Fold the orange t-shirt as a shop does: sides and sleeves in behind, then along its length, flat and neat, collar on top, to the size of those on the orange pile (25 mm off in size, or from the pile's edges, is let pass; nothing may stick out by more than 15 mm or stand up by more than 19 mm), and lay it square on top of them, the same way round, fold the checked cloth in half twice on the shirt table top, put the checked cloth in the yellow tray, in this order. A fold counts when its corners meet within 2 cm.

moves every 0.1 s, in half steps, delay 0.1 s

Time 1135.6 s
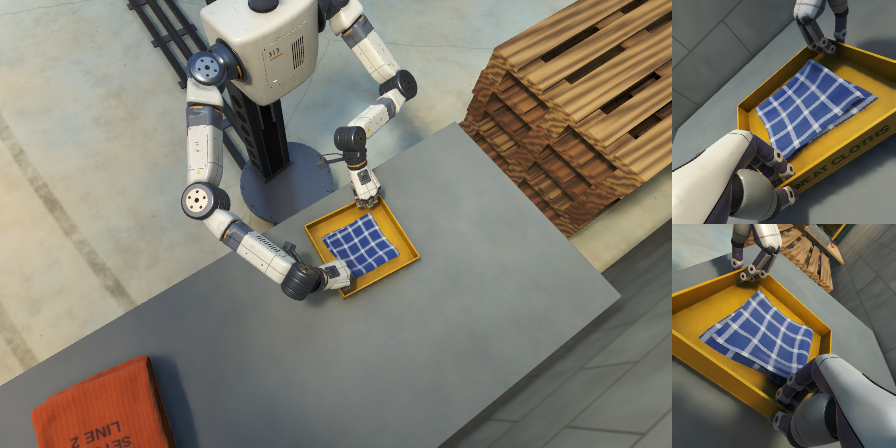C566 R506789332500600500588500548000t516539624i522552624m505552626r488553622l473552610e423739367 L527789395500600500451500587000t516460625i525448625m504447625r488446621l472447610e557762484

R525496518499510498500 L539498514500506500500
R524498521502510499500 L540498513500506500500
R527500521502510499500 L544498516500506500500i499517493
R527500521500510500500 L545498517499506498500
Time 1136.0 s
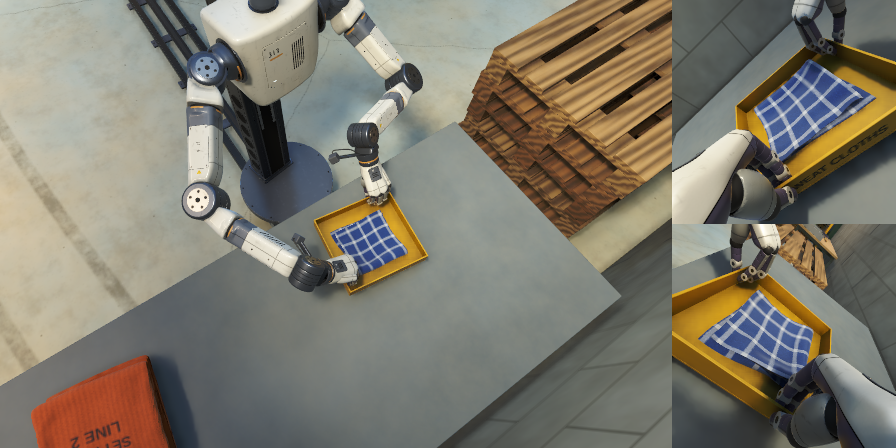C566 R511789336500600501590499543000t516539624i520552624m505552626r488553622l473552610e423738367 L535789397500600500456500590000t515460625i519447625m504446625r488446621l471447610e562761490

R529498522499510498500t503533483r500494497 L548498518499506498500
R528496523499512498500 L548500518500506500500
R530496524500512500500 L550500517500506500500
R530496524500512500500 L551498516499506498500e526482536
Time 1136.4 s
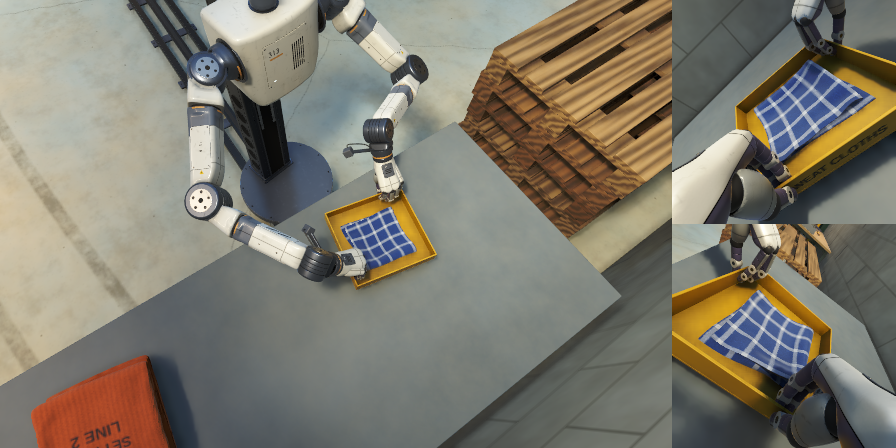C566 R517789341501600501593499537000t516539624i520552624m505552626r487553622l473552610e424739367 L544789401499600500462500592000t515460625i519447625m504446625r488446621l471447610e567760497

R533498525499512498500 L552498518499506498500
R532498527499512498500 L553498520500508500500
R534498526500512500500 L553500520500508500500
R534496526500512500500 L555498519500508500500
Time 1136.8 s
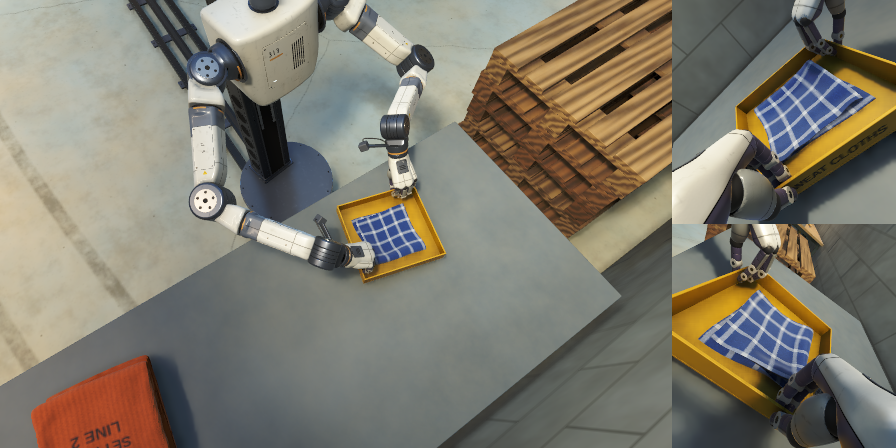C566 R524789346501600500595499531000t516539624i520552624m505552626r487553622l473552610e427740368 L555789404499600500468500595000t515460625i519447626m504446625r488446621l471447610e572756505

R535498528500514500500 L557498518499508498500
R535498528499514498500 L558498519499508498500
R535498528499512498500e519498500 L558498519499508498500
R535498528500512500500e522496501 L557498518500508500500t505465482i501518492r500503499l503505498
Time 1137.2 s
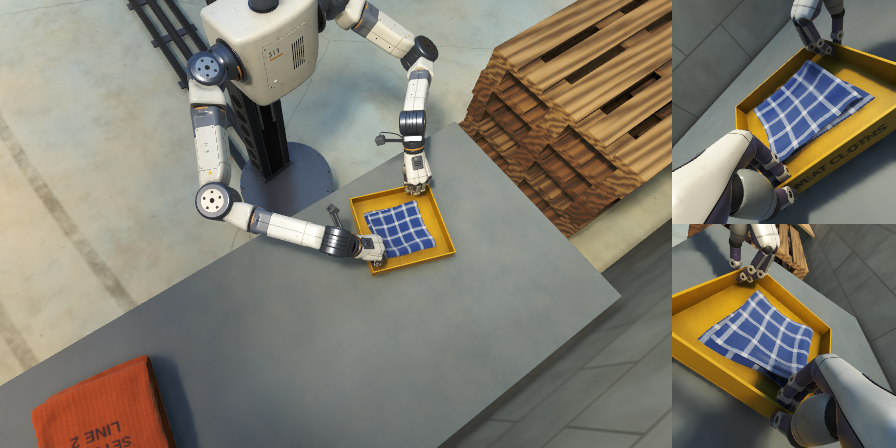C566 R531789352501600500597499524000t516539624i520552624m505552626r487553622l473552610e431741368 L566789408500600499475500597000t515460625i519447626m504446625r488446621l471447610e575754512

R538496529500514500500e523498503 L560498518500508500500
R538498529499514498500e523498503 L557498518500508500500
R538496529499514498500 L557498518499508498500i503519491
R536496530499512498500 L557498518499508498500
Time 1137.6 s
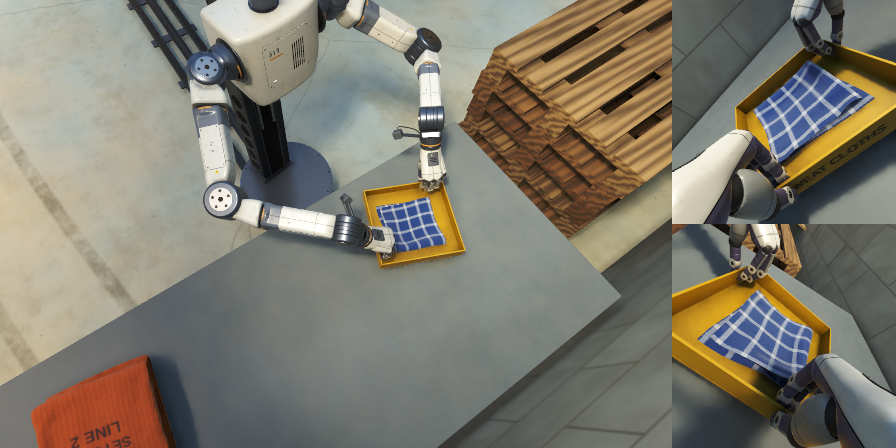C566 R539789358500600500599500517000t516539624i520552624m505552626r487553622l473553610e435740369 L577789411499600500482500598000t515460625i516447625m504446625r488446621l471447610e578750517

R536498530500512500500t502533483i500488495m500489494r502493497l501495498 L557500518501508497500
R536498530500514500500 L556498516500508500500i500517492r500503499
R535498528499514498500 L554498517500508500500
R536498530499512498500i498490495m499489494r501494497 L553498515499508498500i498515493
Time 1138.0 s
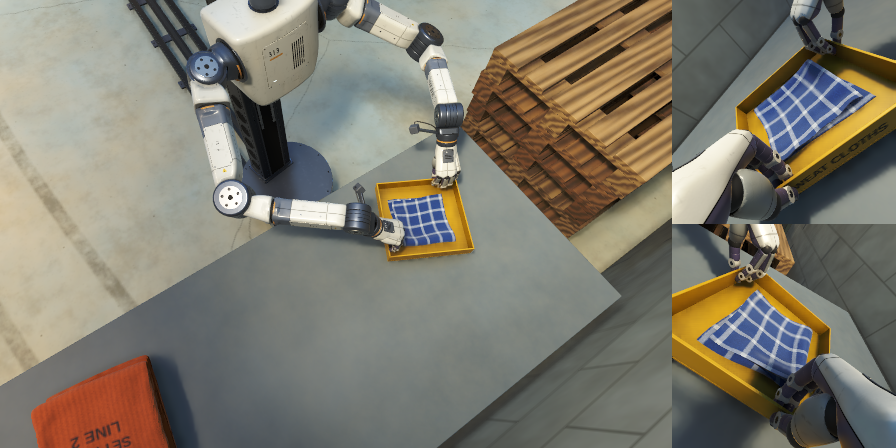C566 R547789364500600500600500509000t516539624i523552625m506552626r488553622l473552610e441740370 L589789415499600500489500599000t517460625i525448626m504447625r488446621l473447610e579748520

R535498528499512498500 L550498514499508498500t501464481i492511495l500504499
R537496527499512498500 L549496513500508500500
R535496528500512500500 L550498514500508500500t502465482i496515493
R534498526500512500500 L549498513499506498500i498517492r501504499l502506498
